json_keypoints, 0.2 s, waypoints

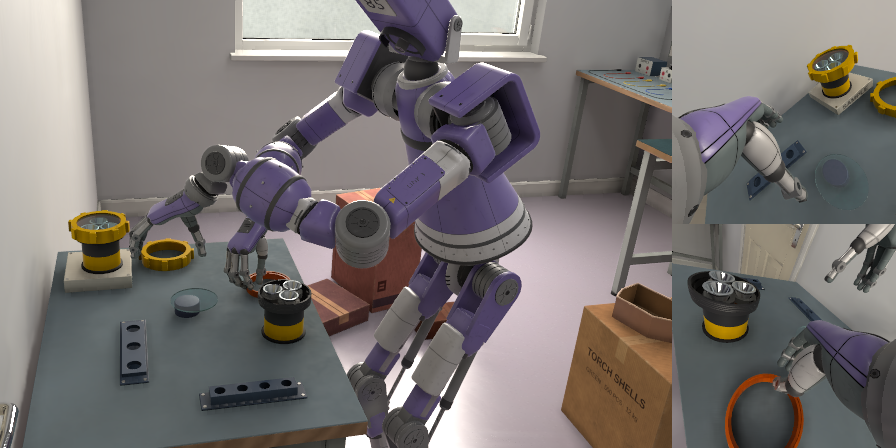R 400 -67 40, -6 20 -98, 88 48 5, 18, tips 15 30 124, 21 62 125, 4 64 125, -13 65 122. L 588 -29 163, 1 -6 -100, -92 38 -3, 96, tips 15 15 121, 21 -108 123, 4 -109 124, -13 -109 120. Base. Camera 880 1245 794, -42 -82 -40, -90 43 6
{"right": {"points": [407.0, -91.4, 157.4, 383.7, -76.2, 39.1, 417.0, -58.0, 41.0], "thumb": [15.3, 30.0, 123.9], "index": [20.8, 62.5, 124.6], "middle": [3.7, 63.5, 124.8], "ring": [-12.8, 65.0, 121.6]}, "left": {"points": [587.0, -22.0, 282.4, 534.4, -6.9, 160.9, 641.6, -51.1, 164.3], "thumb": [14.8, 14.8, 121.5], "index": [20.9, -108.5, 122.6], "middle": [4.1, -108.7, 123.8], "ring": [-12.6, -109.4, 119.7]}, "base": [0.0, 0.0, 0.000]}

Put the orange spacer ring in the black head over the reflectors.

{"right": {"points": [406.9, -91.2, 157.4, 382.6, -76.6, 39.1, 418.0, -57.2, 41.1], "thumb": [15.3, 29.1, 124.8], "index": [20.8, 64.5, 125.6], "middle": [3.7, 64.6, 125.1], "ring": [-12.8, 64.9, 121.7]}, "left": {"thumb": [14.9, 15.0, 121.4], "index": [20.9, -108.1, 122.3], "middle": [4.1, -109.1, 122.9], "ring": [-12.7, -109.4, 119.7]}}
